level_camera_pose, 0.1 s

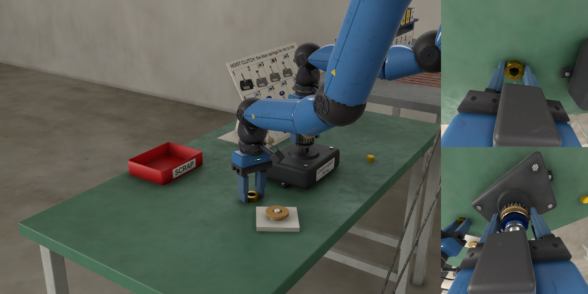R 229 534 1404, 0 100 0, 86 0 52, 63. L 72 636 1246, 0 100 0, 86 0 51, 40. Base. Camera 650, -1 37 93, 100 1 0
R557633601500600500586500552063 L518659562500600500586500551040 B500500500

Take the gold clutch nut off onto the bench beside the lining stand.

R557633601500600500585500552023 L518659562500600500586500551062
